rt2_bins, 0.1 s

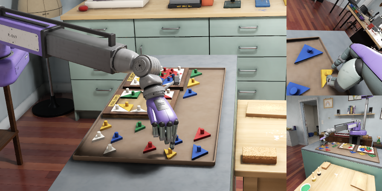R 689 -537 48, 0 0 -100, 33 -94 0, 6, tips 15 30 122, 15 65 123, 6 36 87, -9 31 78, -18 32 70. Base. Camera 631 -1771 688, -1 93 -37, 100 -2 -6

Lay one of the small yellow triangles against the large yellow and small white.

0 128 129 124 128 128 128 255 128 128 128 128 128 128 128 128 128 128 128 128 128 128 128 128 128 128
